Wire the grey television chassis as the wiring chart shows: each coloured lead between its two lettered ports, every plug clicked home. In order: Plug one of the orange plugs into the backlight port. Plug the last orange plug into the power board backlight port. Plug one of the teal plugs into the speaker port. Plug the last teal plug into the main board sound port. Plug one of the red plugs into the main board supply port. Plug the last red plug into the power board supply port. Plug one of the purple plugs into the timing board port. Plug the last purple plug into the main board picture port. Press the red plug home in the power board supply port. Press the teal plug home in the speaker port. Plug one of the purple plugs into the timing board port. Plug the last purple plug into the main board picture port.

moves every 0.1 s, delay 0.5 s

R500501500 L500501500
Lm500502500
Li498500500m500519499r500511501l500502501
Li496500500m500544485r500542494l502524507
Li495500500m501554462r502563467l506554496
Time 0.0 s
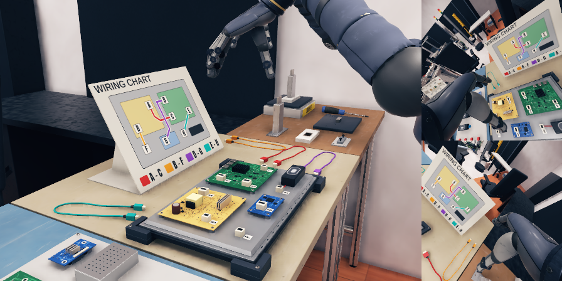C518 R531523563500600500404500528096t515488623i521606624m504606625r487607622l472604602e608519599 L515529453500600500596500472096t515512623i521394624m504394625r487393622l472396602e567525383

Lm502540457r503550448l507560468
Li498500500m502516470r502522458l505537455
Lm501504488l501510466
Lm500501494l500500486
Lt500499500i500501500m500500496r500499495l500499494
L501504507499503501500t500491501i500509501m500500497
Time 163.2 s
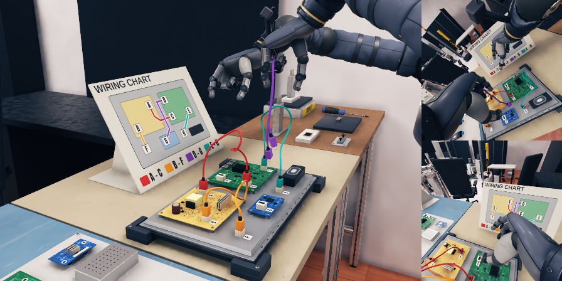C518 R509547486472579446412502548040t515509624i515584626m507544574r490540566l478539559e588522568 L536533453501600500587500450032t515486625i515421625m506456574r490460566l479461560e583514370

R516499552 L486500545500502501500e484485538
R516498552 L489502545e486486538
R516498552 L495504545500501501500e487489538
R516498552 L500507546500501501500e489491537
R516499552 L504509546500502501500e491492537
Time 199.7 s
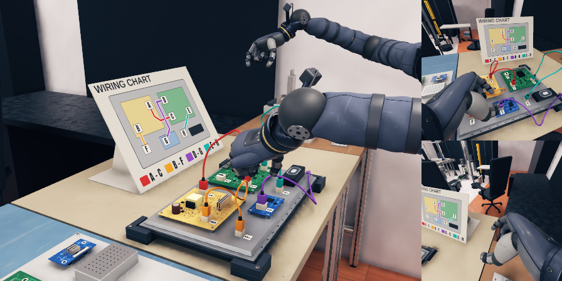C518 R541542595472579445412502548040t515509624i515584626m507544574r490540566l478539559e652532622 L523569423527581552588501452017t515476624i515431626m507456574r490459566l478460559e603536355

L499477497
L500489499
L500498500
hold
hold
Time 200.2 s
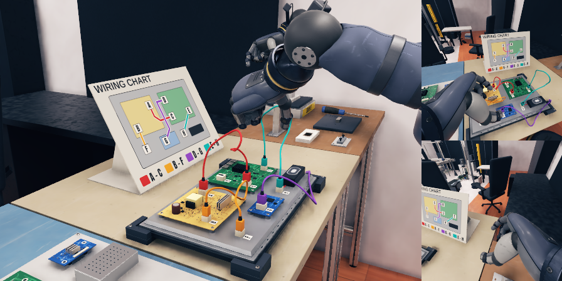C518 R541542595472579445412502548040t515509624i515584626m507544574r490540566l478539559e652532622 L522544418527581552588501452037t515489624i515418626m507456574r490459566l478460559e601534355

hold
R500500498499500500500
R499498494496500500500
R498496488493500501500
R497494483490500501500
R497491477487500501500e496495499
R497488471483500501500e497493499
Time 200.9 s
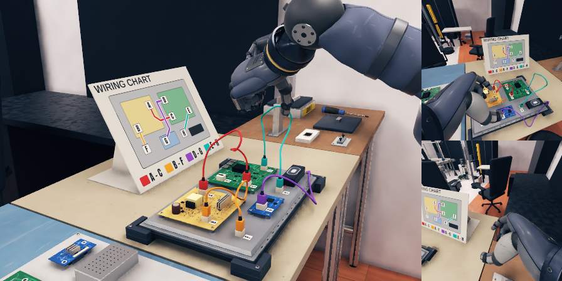C518 R541542595472579446412502548040t515509624i515584626m507544574r490540566l478539559e652532622 L522540417527581552588501452037t515489624i515417626m507456574r490459566l478460559e599533356

R497485467480500500500e496495499
R497482464476500499500e495496499
R498479461473500498500e493493498
R499476460470500496500e494492498
R501473460467501493500e493494498
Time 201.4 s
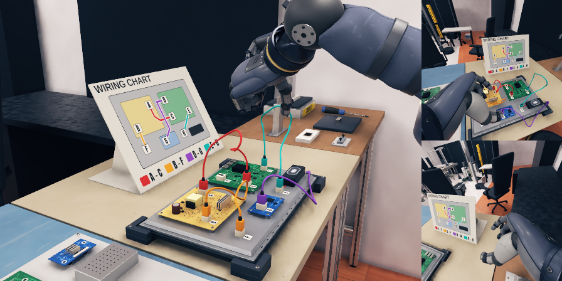C518 R540538587471570434412508547040t515509624i515584626m507544574r490540566l478539559e651532621 L522540417527581552588501452037t515489624i515417626m507456574r490459566l478460559e599533356

R502471460464501491500e493494498
R502470462462501488500e492491497
R502470465460501485500e493490497
R501470469458501481500e493490497
R499473473457501477500e491489496
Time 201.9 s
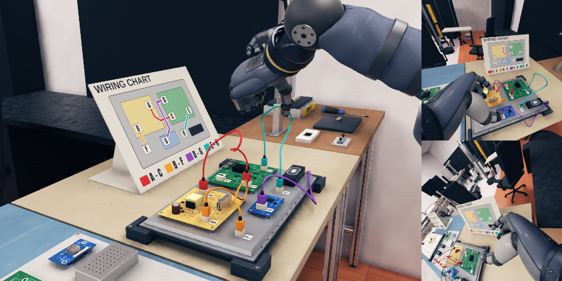C518 R539526566473534410413531538040t515509624i515584626m507544574r490540566l478539559e648529621 L522540417527581552588501452037t515489624i515417626m507456574r490459566l478460559e599533356

R497477477456502474500e492489496
R495482482456502471500e493488496
R493488486455503468500e493486495
R491497489455504464500e494486495
R490506491456504462500e493486494
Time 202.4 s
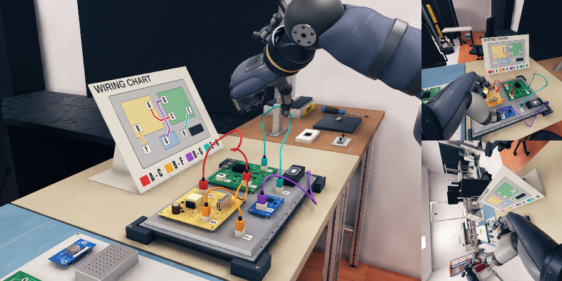C518 R539506546470472409427569503040t515509624i515584626m507544574r490540566l478539559e644524619 L522540417527581552588501452037t515489624i515417626m507456574r490459566l478460559e599533356

R490515494456506460500
R491522496457509458500
R491526498458511458500
R492526499458515459500
R493523500458520460500e490477487
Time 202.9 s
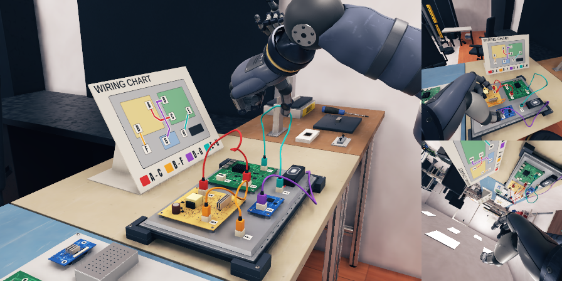C518 R535496539437438453471575441040t515509624i515584626m507544574r490540566l478539559e640518617 L522540417527581552588501452037t515489624i515417626m507456574r490459566l478460559e599533356

R495518501459525463500e488473484
R500514500462528466500e488472482
R506512498465529469500e489473481
R512512496468530472500e490473479
R518512494471531474500e491475479
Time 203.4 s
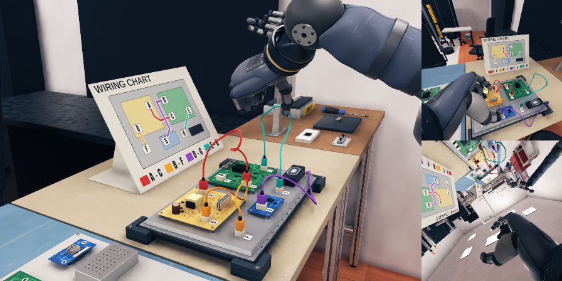C518 R528509539401488505493518402040t515509624i515584626m507544574r490540566l478539559e636510613 L522540417527581552588501452037t515489624i515417626m507456574r490459566l478460559e599533356

R523513493475531476500e492476479
R528512493479531478500e494477479
R531510493482531481500e495478479
R533509492486530483500e496480479
R534507493489529484500
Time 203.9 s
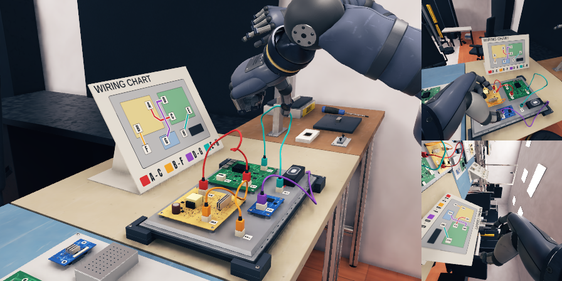C518 R530520540428561534441472424040t515509624i515584626m507544574r490540566l478539559e630496604 L522540417527581552588501452037t515489624i515417626m507456574r490459566l478460559e599533356

R534505494492527485500
R533503494495525487500
R531501495498523490500
R529500496499521491500
R526499497500518492500
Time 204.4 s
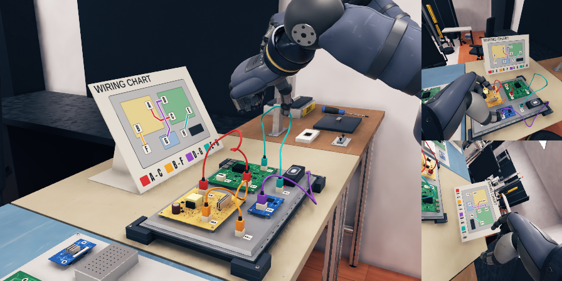C518 R548527536478593531403484481040t515509624i515584626m507544574r490540566l478539559e627485593 L522540417527581552588501452037t515489624i515417626m507456574r490459566l478460559e599533356

R523498497501515494500
R519498498502513495500e498494490
R515499499502510496500
R510500499501507497500
R506500499501504498500
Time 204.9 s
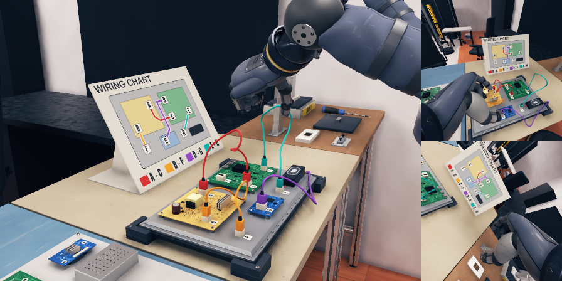C518 R567528533512596524404505528040t515509624i515584626m507544574r490540566l478539559e626478584 L522540417527581552588501452037t515489624i515417626m507456574r490459566l478460559e599533356

R503500500
R501501500500501500500
hold
hold
hold
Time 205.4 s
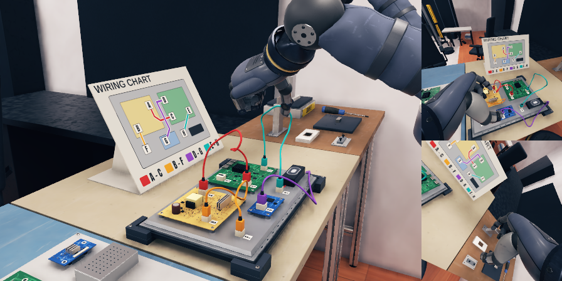C518 R577527532525594522413512548040t515509624i515584626m507544574r490540566l478539559e626475580 L522540417527581552588501452037t515489624i515417626m507456574r490459566l478460559e599533356

B500500505
B500500517
B500500534
L501501497 B500500549
B500500560
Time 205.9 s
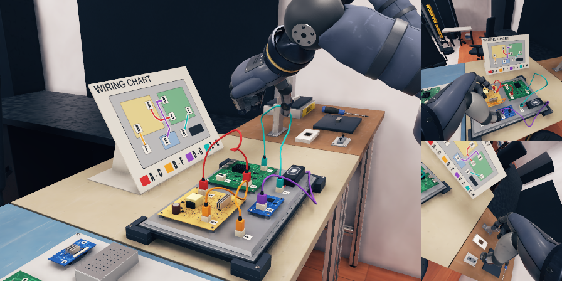C518 R577527531526594522414512550040t515509624i515584626m507544574r490540566l478539559e626474579 L522540417527581552588501452037t515489624i515417626m507456574r490459566l478460559e599533356

R500500498 B500500567
B500500569
R501501500500499500500 B500500567
B500500561
B500500550
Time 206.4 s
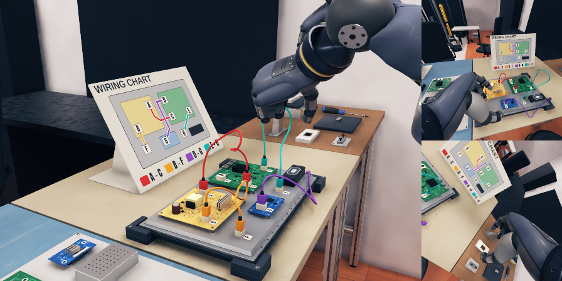C518 R572527521523594524409512540040t515509624i515584626m507544574r490540566l478539559e618474575 L530540401521581554593501462037t515489624i515417626m507456574r490459566l478460559e611533351

B500500536
R499501502 B500500519
R499501503500501500500 L499501502
L498501503
hold
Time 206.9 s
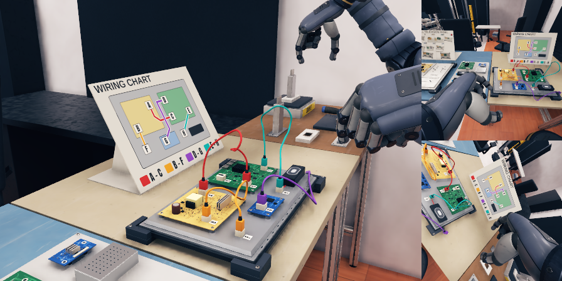C518 R565526497516594530402512516040t515509624i515584626m507544574r490540566l478539559e596474560 L554540371507581558599501486037t515489624i515417626m507456574r490459566l478460559e645533342

L500501500
hold
hold
hold
R500515500t500506500i500496500
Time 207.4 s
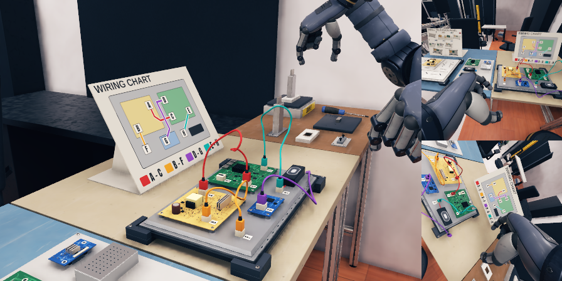C518 R565526493515594531401512512040t515509624i515584626m507544574r490540566l478539559e590474555 L559540366504581558600501491037t515489624i515417626m507456574r490459566l478460559e655533341

R500530500t500513500i500489500
R499541499t500513500i500488500
R499548499t500510500i500488500
R500551499t500507500i500494500e486511492
R500551499500499500500t500502500i500495500e486511490
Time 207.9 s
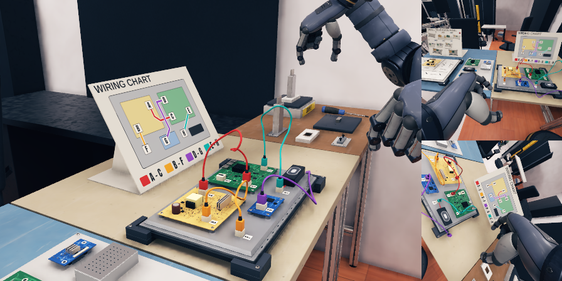C518 R565527493515594530401512512040t515509624i515584626m507544574r490540566l478539559e591474556 L559540366504581558600501491037t515489624i515417626m507456574r490459566l478460559e654533341

R500551498t500503500
R500551498t500504499i501493499r500500499
R500551499t500501500i500499500r500500501
R500551499r500500501
R501551499i499503500e483520484
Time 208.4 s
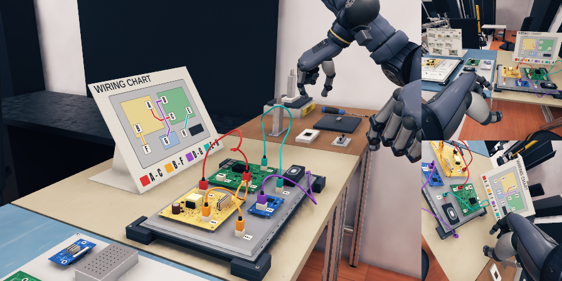C518 R564551492515594531401512512017t515525624i515569626m507544574r490540566l478539559e583480553 L559540366504581558600501491037t515489624i515417626m507456574r490459566l478460559e654533341

R500548499e485520484
R500538500499499500500r500500499
R500527500e490519496
R501514500e494512499
R500505500e498504500
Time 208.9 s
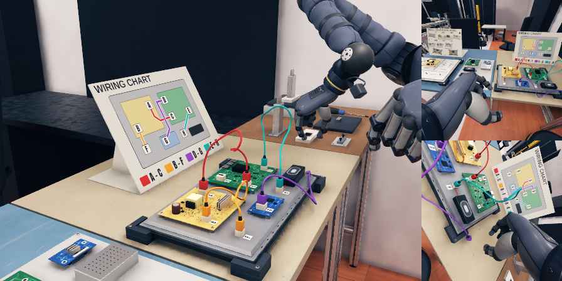C518 R564578491515594531401512511014t515526624i515566626m507544574r490540567l478539559e573490545 L559540366504581558600501491037t515489624i515417626m507456574r490459566l478460559e654533341

R500501500
hold
R500502501
R500507502
R501512504
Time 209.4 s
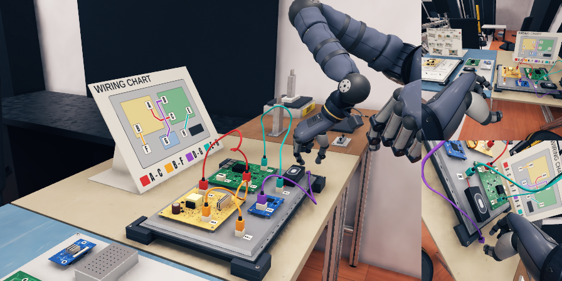C518 R565593491515594530401513510014t515526624i515567625m507544574r490540566l478539559e566501540 L559540366504581558600501491037t515489624i515417626m507456574r490459566l478460559e654533341

R501517504500499500500
R501520503
R501517502500499500500
R500512501e496511503
R500507500
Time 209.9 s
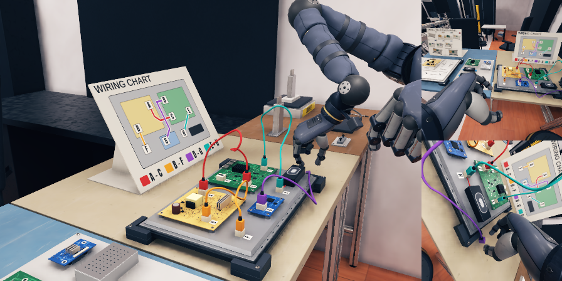C518 R564595492515594530401512510014t515526624i515567625m507544574r490540566l478539559e566501540 L559540366504581558600501491037t515489624i515417626m507456574r490459566l478460559e654533341

hold
hold
Rt500505500i500496500
Ri500495500
Rt500505500
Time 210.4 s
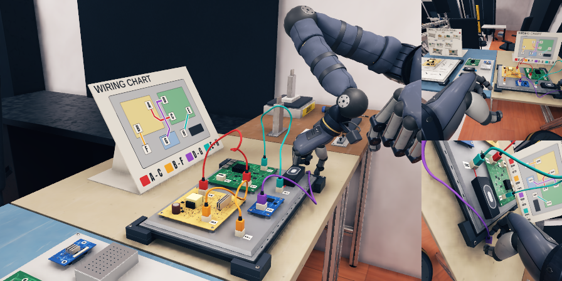C518 R565602493515594531401513509014t515526624i515567625m507544574r490540566l478539559e563508539 L559540366504581558600501491037t515489624i515417626m507456574r490459566l478460559e654533341

Rt500504500i501495500
Rt500504500i501495500
Rt500504500i501495500
Rt499505500i500495500
Rt500504499i500496499
Rt501513495i502487495m500500498r500500498l501500498
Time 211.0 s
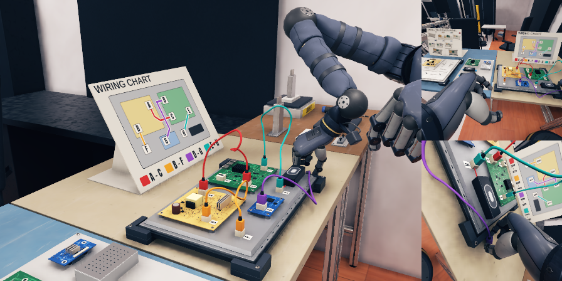C518 R565603493515594531401512509008t515531624i515563625m507544574r490540566l478539559e563509539 L559540366504581558600501491037t515489624i515417626m507456574r490459566l478460559e654533341

Rt503522491i504479490m500500497r500500497
Rt503523490i504478489m500500497r500500497l501500497
Rt503524490i504478490m500500497r500500497
Rm500500497r500500497l500500498
Ri502477490m500500497r500500497l500500498
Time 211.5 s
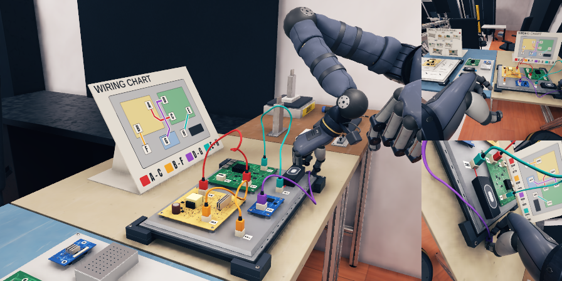C518 R565602493515594531401512509002t515534625i516558626m507544574r490540566l478539559e563509539 L559540366504581558600501491037t515489624i515417626m507456574r490459566l478460559e654533341

Rm500500497r500500497l500501498
R500498500
R500486500499499500500m500500497r500501497l500501498
R500472500498498500500
R502459500495495501500m500500497l500501498
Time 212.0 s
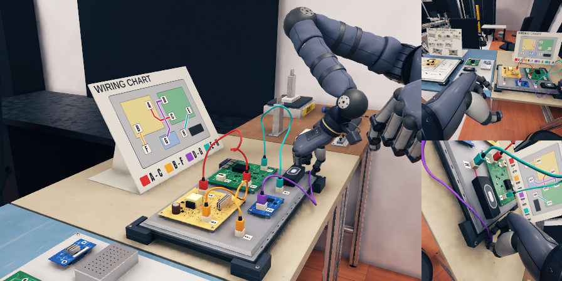C518 R565603493515594531401512509000t515536624i518557625m507544569r490540561l479539556e563509539 L559540366504581558600501491037t515489624i515417626m507456574r490459566l478460559e654533341

R504451499492491501500
R504448498490489501500t504523491m500501498r499501499l500501499e525471541
R504448497490489501500
R501448495490489501500
R497449492490489500500r500502499
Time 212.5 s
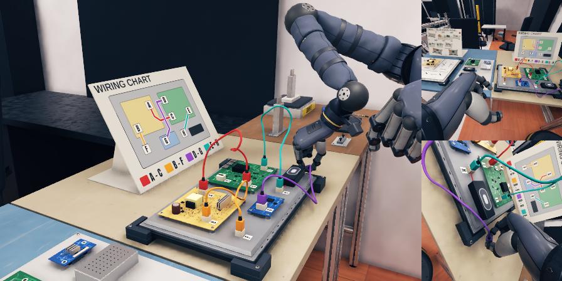C518 R565596492514595529401512507000t515536624i518557625m507544565r490541557l479541552e565505542 L559540366504581558600501491037t515489624i515417626m507456574r490459566l478460559e654533341

R488453486489489499500
R480459481489489499500e509500517
R472466476490489498500e501503507
R466472473490489498500e494508499
R461478473489489498500e490512496
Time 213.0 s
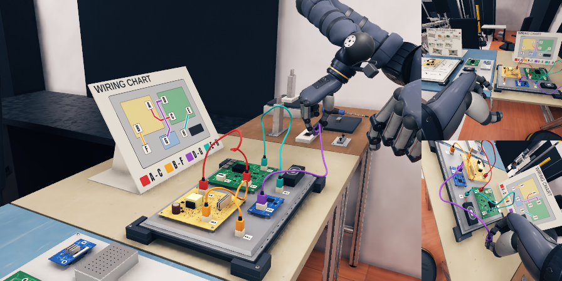C518 R566568490507599515401509486000t515536624i518557625m507545562r490541556l478542551e577492563 L559540366504581558600501491037t515489624i515417626m507456574r490459566l478460559e654533341

R457482476489489498500
R453490483490489497500
R449498488490489497500
R446506493490489497500
R446511497490489496500e483530491
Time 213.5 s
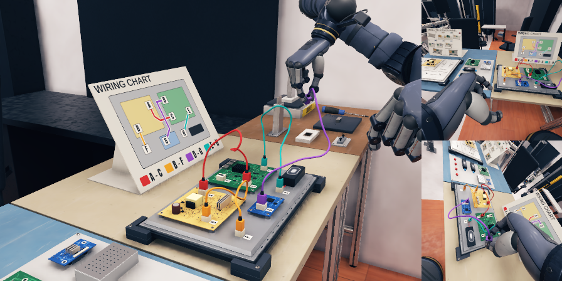C518 R555546479509600497407507465000t516536624i518557626m507545562r490543556l478542551e579494570 L559540366504581558600501491037t515489624i515417626m507456574r490459566l478460559e654533341

R448518499490489495500t505523491i503477489e483532487
R452524500490489495500e483535483
R464536502491489495500
R476547504491489495500
R486553505491489495500
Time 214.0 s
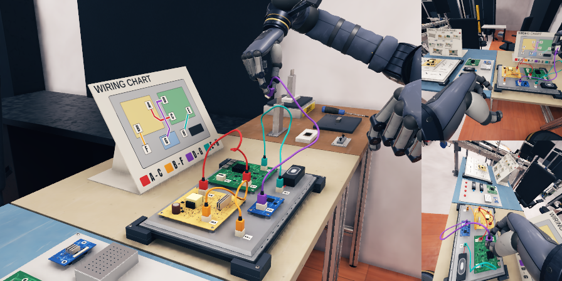C518 R529541469517597482417504445000t516536624i518557626m507545562r490543556l478542551e570506566 L559540366504581558600501491037t515489624i515417626m507456574r490459566l478460559e654533341

R492554505492489494500
R495555503492489493500e496536485
R495554500493490493500t501523490i504478490
R495543499496494496500
R497529499498497499500
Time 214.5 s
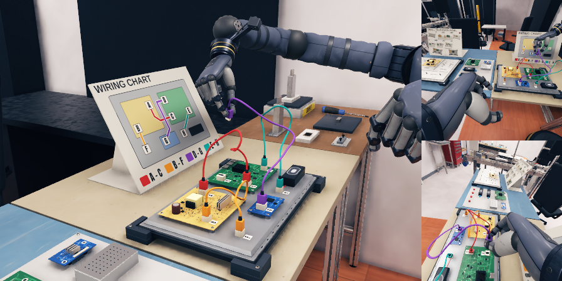C518 R507556469532590470431501428000t518536624i516557625m507545562r490543556l478542551e562527559 L559540366504581558600501491037t515489624i515417626m507456574r490459566l478460559e654533341

R499514500499499500500
R500505500
hold
hold
hold
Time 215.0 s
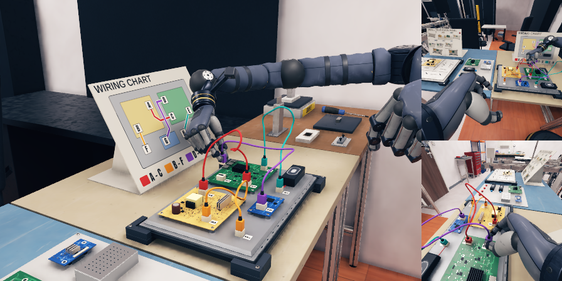C518 R504583470548581466444498417000t518536624i517557625m507545562r490543556l478542551e560546550 L559540366504581558600501491037t515489624i515417626m507456574r490459566l478460559e654533341

hold
hold
hold
R500503501498498502500
R500504501497497504500
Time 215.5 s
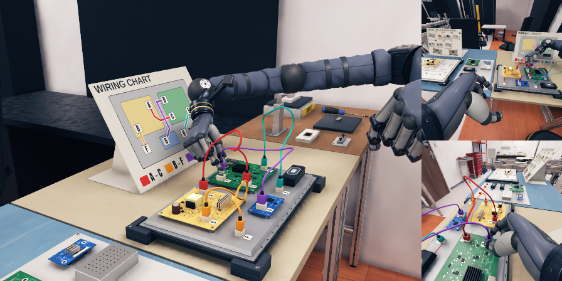C518 R504587470548581466445498416000t518536624i517557625m507545562r490543556l478542551e560549548 L559540366504581558600501491037t515489624i515417626m507456574r490459566l478460559e654533341

R500505501497498503500
R500504501
R500504501500499500500t500523491i503477489
R500504500
R500504500
R501506500
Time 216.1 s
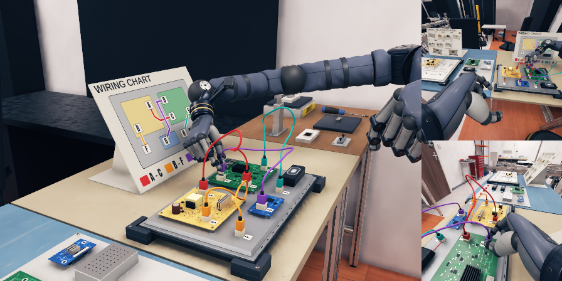C518 R504588470546582465448493415000t518536624i517557625m507545562r490543556l478542551e560550548 L559540366504581558600501491037t515489624i515417626m507456574r490459566l478460559e654533341

R501507500
R500508501
hold
hold
hold
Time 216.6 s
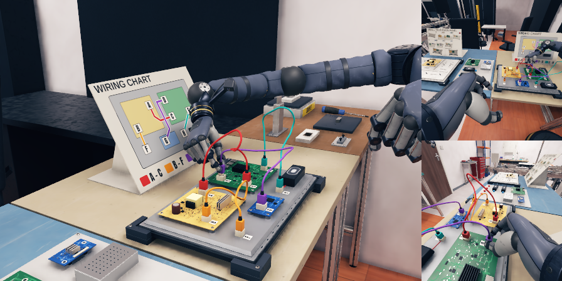C518 R504589470546581465449492415000t517536624i516557625m507545562r490543556l478542551e560551548 L559540366504581558600501491037t515489624i515417626m507456574r490459566l478460559e654533341

R499507501500499500500
hold
R499508501500498500500
hold
R499508501501498500500t498523491
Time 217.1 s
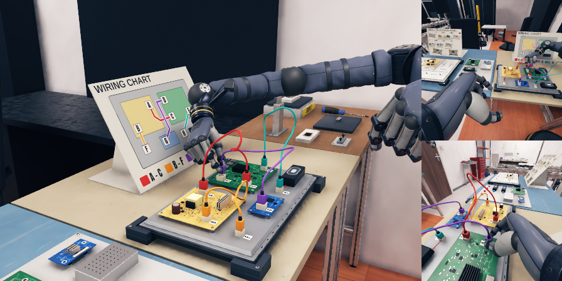C518 R504589470546581465449492415000t518536624i516556625m507545562r490543556l478542551e560551548 L560540366504581558600501491037t515489624i515417626m507456574r490459566l478460559e654533341

R499508501501499500500
hold
hold
R499508502500499500500
R499509502500498500500
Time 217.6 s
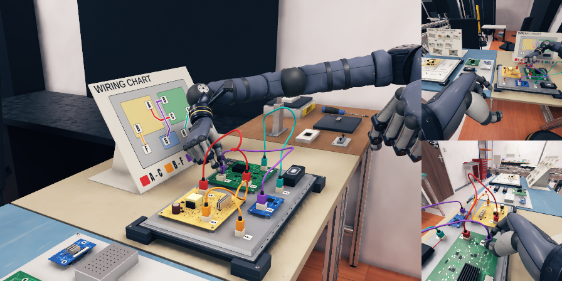C518 R504589470547581465451491413000t518536624i516556625m507545562r490543556l478542551e560551546 L560540366504581558600501491037t515489624i515417626m507456574r490459566l478460559e654533341

R499510501
R499511501501499500500
R499512502
R499514502
R499514501
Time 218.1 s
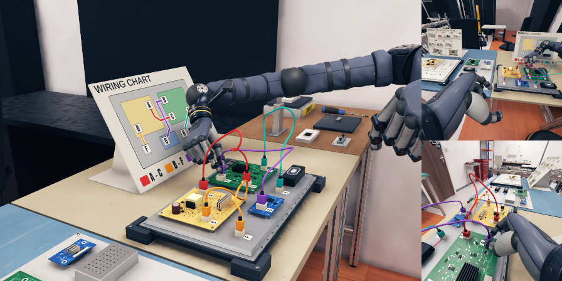C518 R504589470547581465452490413000t518536624i516556625m507545562r490543556l478542551e560551545 L560540366504581558600501491037t515489624i515417626m507456574r490459566l478460559e654533341

R499515501t496523491
hold
hold
R499508502
R499504502
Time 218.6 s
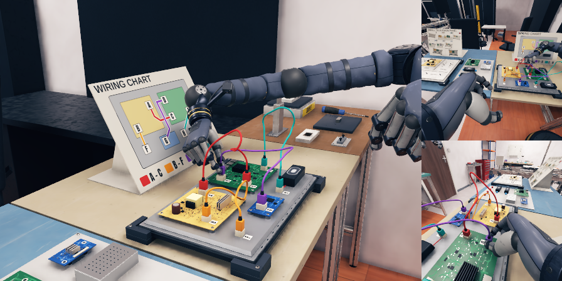C518 R504590470547581466454490412000t518536624i516557625m507545562r490543556l478542551e560552544 L560540366504581558600501491037t515489624i515417626m507456574r490459566l478460559e654533341

R499502502
R499500502500500500500
R499502502
R499504502
hold
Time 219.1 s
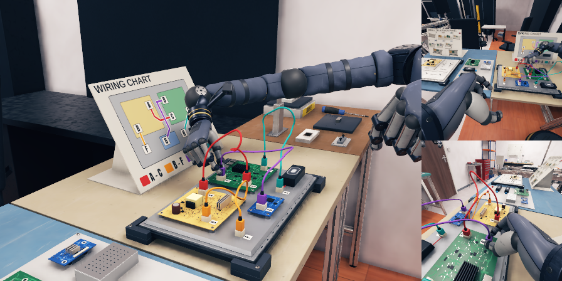C518 R504590470547581466454490412000t517536624i516557625m507545562r490543556l478542551e560552544 L560540366504581558600501491037t515489624i515417626m507456574r490459566l478460559e654533341

hold
R499502500
hold
hold
hold
Rt497520492i504480491
